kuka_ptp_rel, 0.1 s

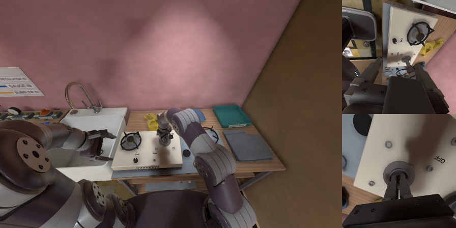R joints -25 45 24 66 0 45 -14, 503 16 111, 0 0 -100, -63 77 0, 11. L joints 38 0 -6 138 34 51 29, 319 268 331, 30 -32 -90, 95 3 30, 94. Torso joints 743. Base. Camera 23 -3 824, 72 -4 -69, -5 -100 0

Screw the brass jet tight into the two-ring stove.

R: PTP_REL {A1 -0.18, A2 0.06, A3 -0.01, A4 -0.08, A5 -0.61, A6 -0.10, A7 4.66}
R: GRIP(8.6)
